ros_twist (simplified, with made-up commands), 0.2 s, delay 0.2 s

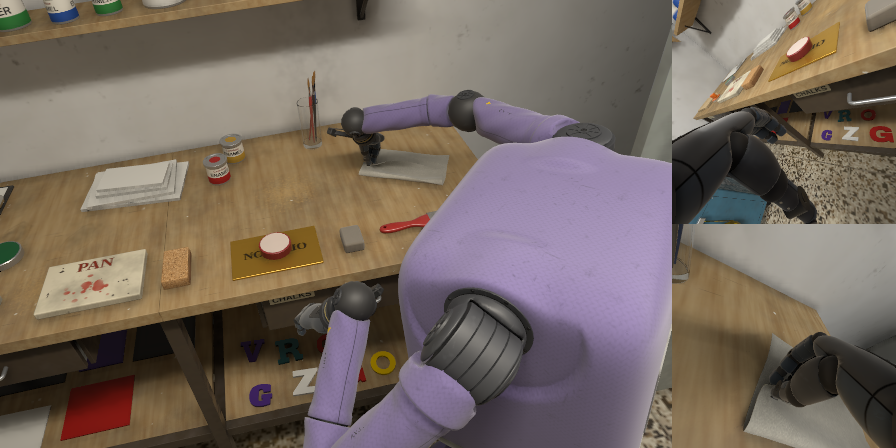R 648 -423 30, 1 1 -100, 5 -100 -1, 0, tips 16 33 107, 26 44 107, 7 44 107. L 399 163 24, 0 0 -100, -100 0 0, 83, tips 17 11 104, 26 -92 107, 7 -92 107. Camera -59 661 881, 48 -60 -64, -82 -56 -9

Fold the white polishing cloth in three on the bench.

right_twist: {linear: {x: 0.000, y: -0.001, z: 0.000}, angular: {x: 0.00, y: 0.00, z: 0.00}}
right_gripper: {position: 0.023}
right_thumb: {thumb_x: -0.002, thumb_y: -0.038, thumb_z: 0.000}
right_index: {index_x: 0.000, index_y: 0.025, index_z: 0.001}
right_middle: {middle_x: 0.000, middle_y: 0.020, middle_z: -0.002}
left_twist: {linear: {x: 0.000, y: 0.000, z: 0.000}, angular: {x: 0.00, y: 0.00, z: 0.00}}
left_gripper: {position: 0.083}
left_thumb: {thumb_x: 0.000, thumb_y: 0.000, thumb_z: 0.000}
left_index: {index_x: 0.000, index_y: 0.000, index_z: 0.000}
left_middle: {middle_x: 0.000, middle_y: 0.000, middle_z: 0.000}
